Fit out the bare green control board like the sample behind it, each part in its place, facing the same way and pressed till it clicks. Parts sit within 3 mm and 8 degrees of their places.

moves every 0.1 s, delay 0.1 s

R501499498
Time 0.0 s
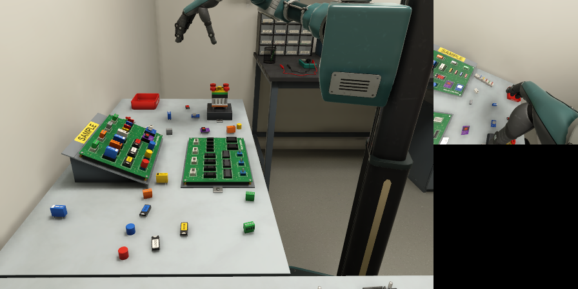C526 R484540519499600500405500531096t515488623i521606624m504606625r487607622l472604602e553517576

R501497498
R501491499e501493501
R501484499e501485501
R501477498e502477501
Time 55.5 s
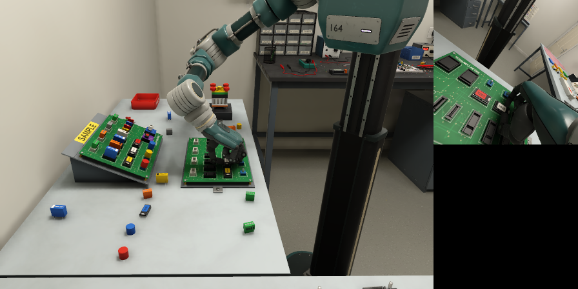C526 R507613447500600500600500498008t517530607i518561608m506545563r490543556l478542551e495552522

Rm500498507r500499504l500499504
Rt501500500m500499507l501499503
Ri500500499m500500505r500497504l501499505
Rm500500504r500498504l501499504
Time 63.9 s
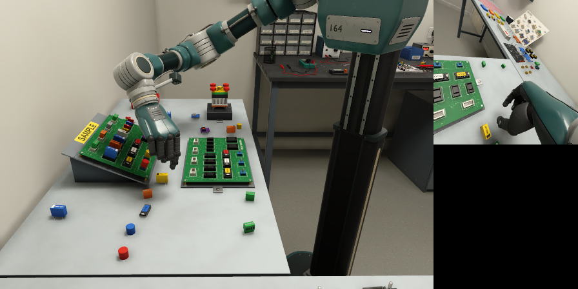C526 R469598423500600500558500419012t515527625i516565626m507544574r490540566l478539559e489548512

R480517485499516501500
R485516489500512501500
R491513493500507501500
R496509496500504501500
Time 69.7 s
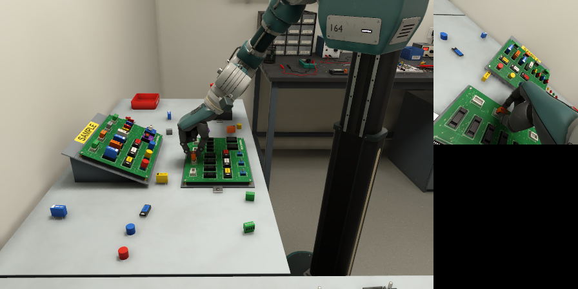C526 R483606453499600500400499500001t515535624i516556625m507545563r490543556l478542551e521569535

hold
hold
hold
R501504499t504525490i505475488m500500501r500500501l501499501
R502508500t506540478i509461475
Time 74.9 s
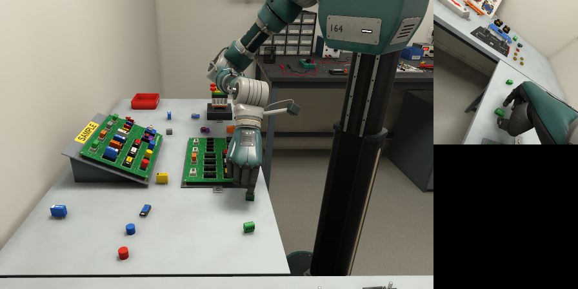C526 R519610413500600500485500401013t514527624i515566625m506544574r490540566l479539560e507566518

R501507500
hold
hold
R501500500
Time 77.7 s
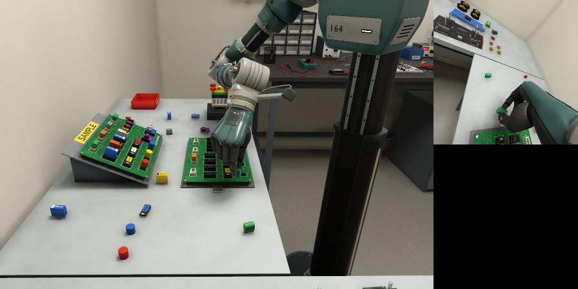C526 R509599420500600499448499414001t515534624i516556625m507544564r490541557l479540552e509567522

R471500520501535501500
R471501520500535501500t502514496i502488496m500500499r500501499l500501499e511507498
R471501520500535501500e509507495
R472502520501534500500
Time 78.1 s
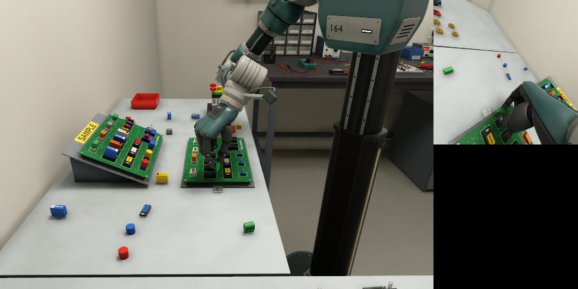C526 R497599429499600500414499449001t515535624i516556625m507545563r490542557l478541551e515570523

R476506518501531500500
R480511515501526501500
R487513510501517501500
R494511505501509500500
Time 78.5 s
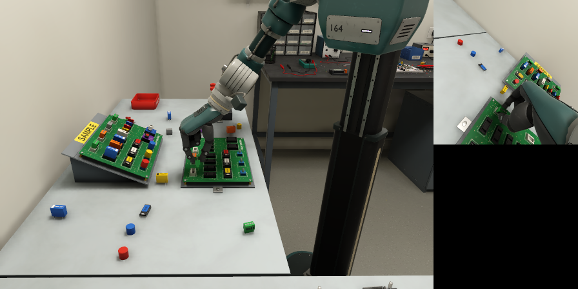C526 R486602436499600500400499491001t515535624i516557625m507545562r490542556l478542551e519574519

R498507502
hold
R502500500500500501500
R502499499
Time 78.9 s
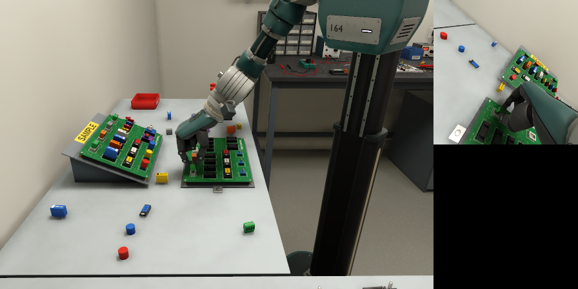C526 R484605438500600501400500499001t515535624i516557625m507545562r490542556l478542551e520575519

hold
hold
hold
R501500501
R500501501
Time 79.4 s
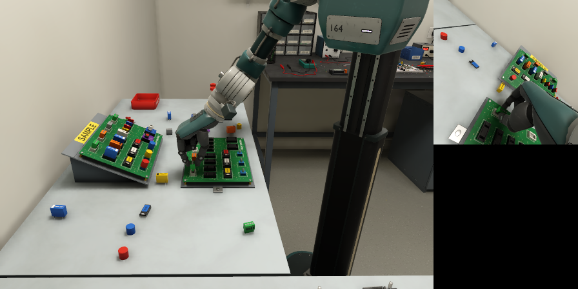C526 R484605438499600501400499499001t515535624i516557625m507545562r490542556l478542551e520575518

R500503501
R501503500500501500500
R502503499
R502503499
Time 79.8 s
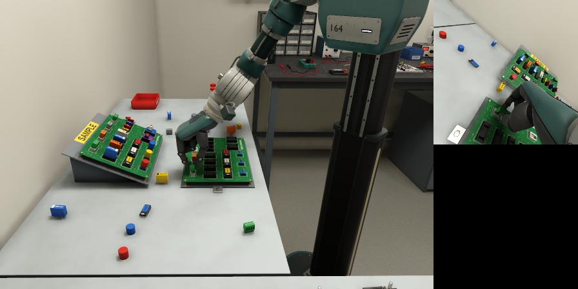C526 R483606438499600501400499500001t515535624i516557625m507545562r490542556l478542551e521575519

hold
R501501500
hold
hold
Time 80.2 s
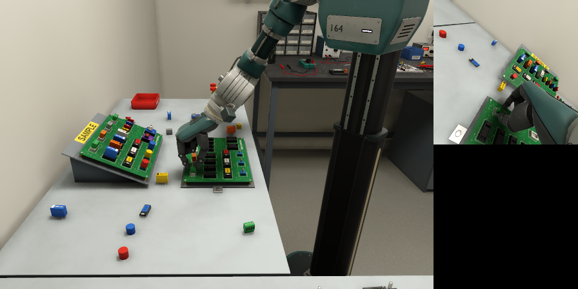C526 R484607438499600501400499500001t515535624i516557625m507545562r490542556l478542551e521575519

R501504500t502518493i503482492m500500501r500501500l500500501
R501508500t505532484i507468482m500500502r500501501l501499501
R501510500t508545471i511457469
R501513500m499500500
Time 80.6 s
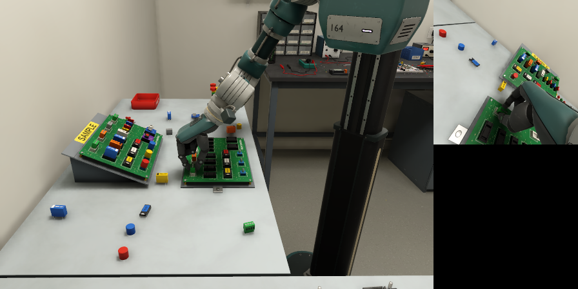C526 R484608438499600500400499500000t515536624i516556625m507545564r490543557l478541551e521575519

R501515500m500500499r499500499
R500516500t507544472i510457468l500501499
Re500499504
hold
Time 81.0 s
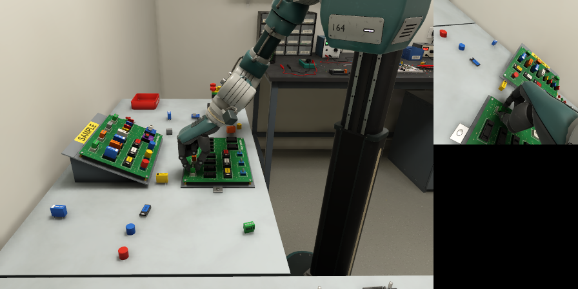C526 R484608438498600499400498500000t515538623i516557624m507545563r490543556l478542551e522575519

R499509500
R499503500
R499500500
R499497500
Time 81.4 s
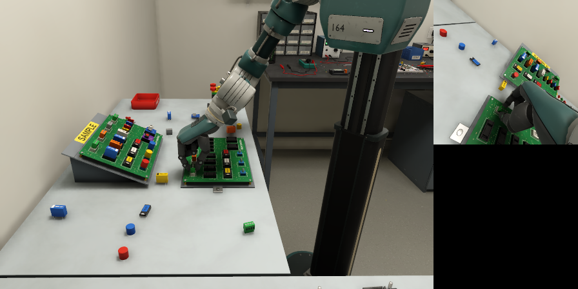C526 R484608438499600500400499500000t515537623i516557624m507545563r489543556l478542551e521575519

R499496500
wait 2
R499498500t503524489i505475488
Rt500499500i500499500
Ri500501500
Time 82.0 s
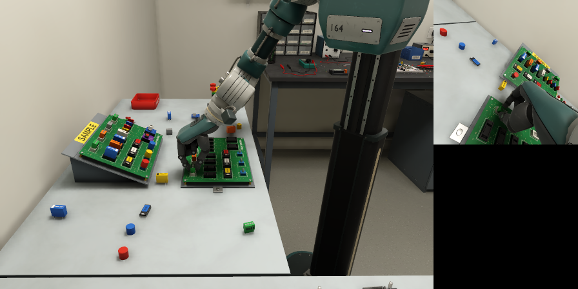C526 R484608438499600501400499500000t515537623i516557624m507545563r489543556l478542551e521575519

R500497500t500500499i500502500
R501493500t500501499i500503500
R501489499t500500499i500503500
R500485497500499500500t500491500i499510500m500498503r500499502l500498503
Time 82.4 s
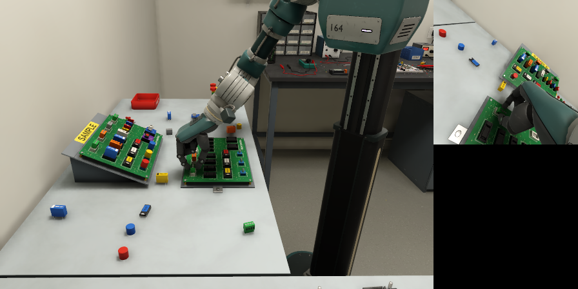C526 R484607438499600501400499500004t515533623i516559624m507545563r489543556l478542551e521575519

R498483493t500490501i499509501m500498505r500498506l500499503
R494487485500498500500t500493501i499506501m500499507r500500505l501498506
R488492474500496500500m500500506r500500503l501499504
R482497464500494500500m500500502r500500502l500500503e484497470
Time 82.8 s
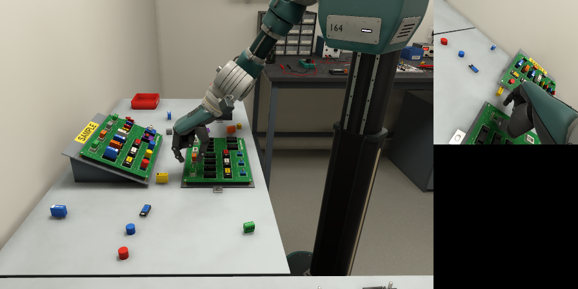C526 R482601435499600500400499499016t515524624i515569625m507543568r490541561l478540555e518574515

R478499457500494500500m500500502r500500502l500500502e483495465
R477500455500494500500m500500502r500500502l501499502
R477499454500493500500r500500502l501499502
R477499454499493501500m499501502
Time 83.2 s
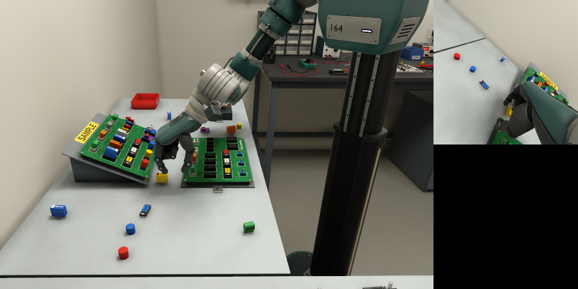C526 R473600419500600501400500490017t515524624i515569625m507543572r490541564l478539558e512573501

R477499454499493501500r500499501
R477502454499493500500
R477505455499493500500m500500501r500499501
R480511461499494501500
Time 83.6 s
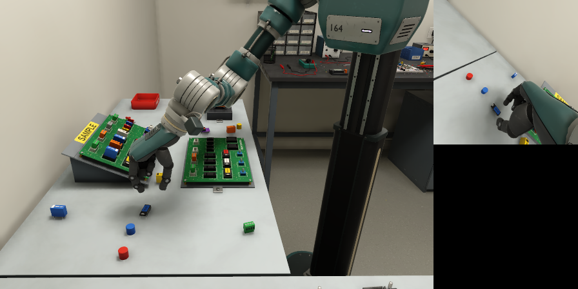C526 R463600400500600501402500481017t515524624i515569625m506543574r490541565l479539560e508568484

R484515468499495501500e496488472
R490516480e497492482
R495513490
R500508497500499500500
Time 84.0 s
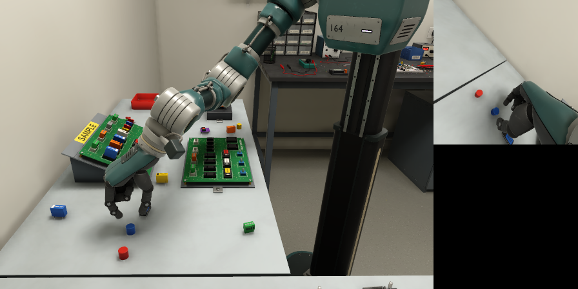C526 R455606386500600500403500474017t515524624i515569625m506543574r490540566l479539560e506564472

hold
hold
R502504500
R502507500
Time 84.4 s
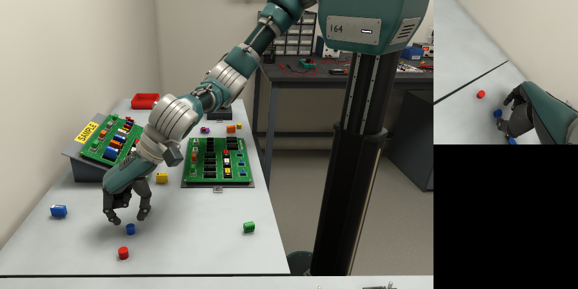C526 R455608385500600501404500473017t515524624i515569625m506543574r490540566l479539560e506564471

R502510500
R501509500
R501507500
R501504500
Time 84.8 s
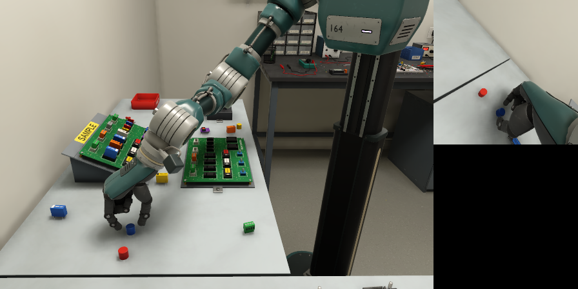C526 R455612385500600501404500473017t515524624i515569625m506543574r490540566l479539560e507564471

hold
hold
hold
Rt500504500i500495500
hold
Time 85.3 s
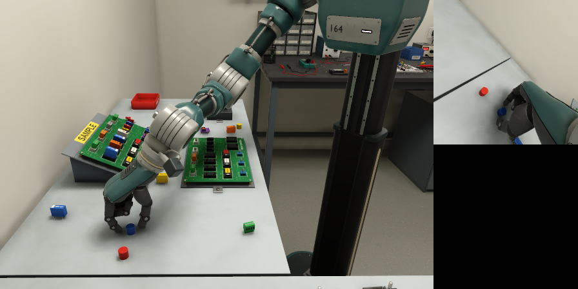C526 R455613385500600500404500473017t515524624i515569625m506543574r490540566l479539560e507564471

Ri500494500
Rt500503501i500494500
Rt500503501i501494500
Rt500504500i501494500
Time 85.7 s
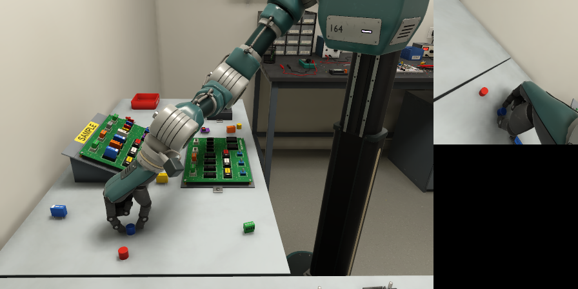C526 R455613385500600500404500473010t515528624i515562626m506543574r490540566l479539560e507564471

hold
Rt500506498i500495498m500500499
Rt501510497i501491496m500500497r500501498l500501498
Rt501513496i502488495r500500497l501500497
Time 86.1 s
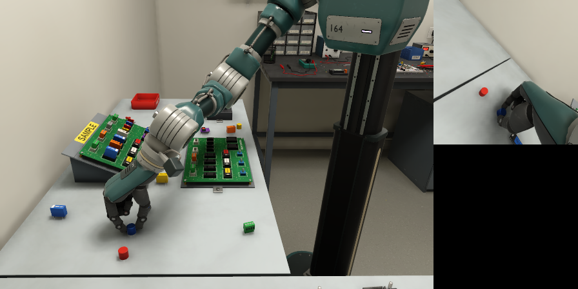C526 R455613385500600500404500473006t515530625i516559626m506543574r490540566l479539560e507564471

R502497500i502489496m500500497r500500497l501500497
R502492500m500500497r500500497l501501497
R502484502500499501500m500500497r500500497l501500498
R504477504500497501500m500500497r500500497l500500498
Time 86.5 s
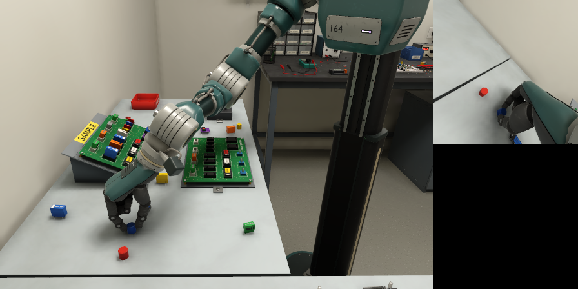C526 R455612385500600500404500473005t515531624i516559625m506544570r490540562l479539556e507564471

R510473512500491500500
R518472522500484500500m500500497r500501497l500500498
R525477533500476500500
R532485540500470499500t502511497m500500497r500501498l500501498e489500562
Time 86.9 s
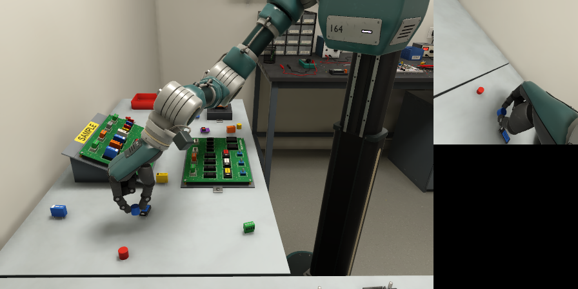C526 R458601390499600500408499462005t515531624i516559625m506544567r490540559l479540554e505565480

R535492543500467499500e490495567
R536497543500466500500m500501498r500501499l500501499e492490567
R536500543500466500500
R536500544500466499500
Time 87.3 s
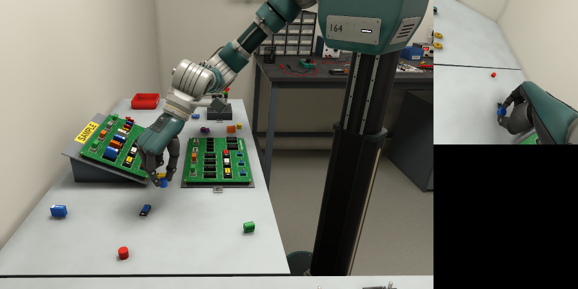C526 R471597407498600500433499426005t515531624i516559625m506544564r490541557l478541552e501564506

R536500544500466499500m500500499r500501499l500501499
R536500544500465499500
R536500544500465499500
R536500544500466499500
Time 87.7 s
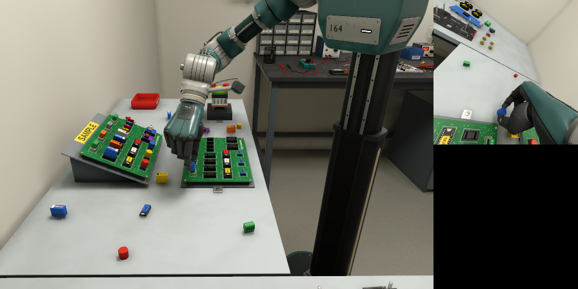C526 R486597424498600500475499403006t515531624i516559625m506545563r490543556l478542551e499554530

R536500543500466499500
R535500543500466499500
R535501543500466499500
R535501544500466499500
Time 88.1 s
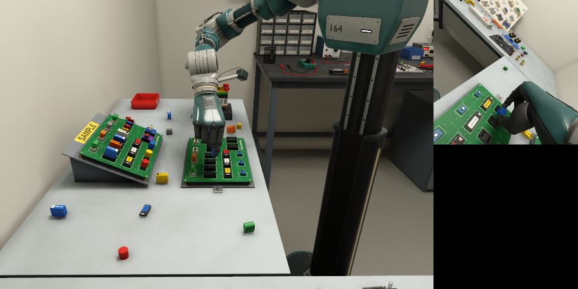C526 R500597442499600500523500403006t515531624i516559625m506545563r490543556l478542551e498538546

R533505541500469499500
R529510536500472500500
R522514526501479500500
R514514516501487499500
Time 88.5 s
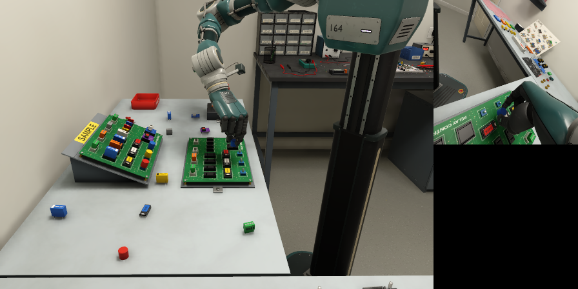C526 R513599459499600499562500422006t515531624i516559625m506545563r490543556l478542551e499527553

R507511507500494499500
hold
hold
R501500500
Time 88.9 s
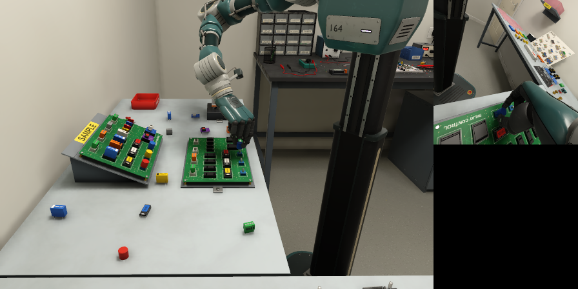C526 R516604463500600499571500430006t515531624i516559625m506545563r490543556l478542551e500527554

hold
R502500499
R502501498
R503502498
R502504499
R502504500
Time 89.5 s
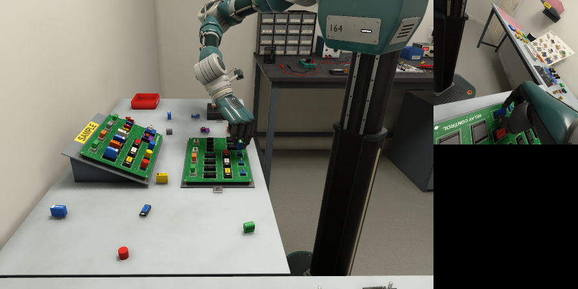C526 R517604463500600499571500430006t515531624i516559625m506545563r490543556l478542551e500528553

R501505500
hold
R501502500
hold
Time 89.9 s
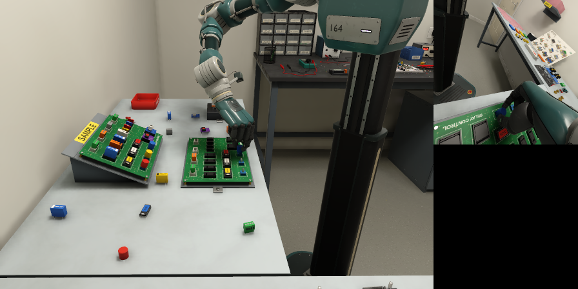C526 R516606463500600499571500430006t515531624i516559625m506545563r490543556l478542551e500529553

hold
R502499500
Rt501506499i501494499
Rt500501500i500499500
